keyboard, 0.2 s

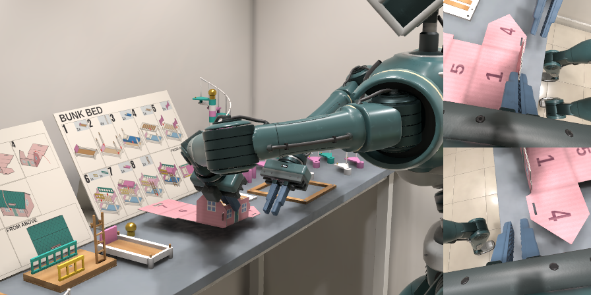R 117 564 1674, -40 71 -59, -84 -2 55, 12. L 25 525 1588, 35 76 54, 84 0 -54, 1. Base. Camera 1409, 0 24 97, 100 0 0

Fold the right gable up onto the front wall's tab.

R> a1 w1 L> r22 x1
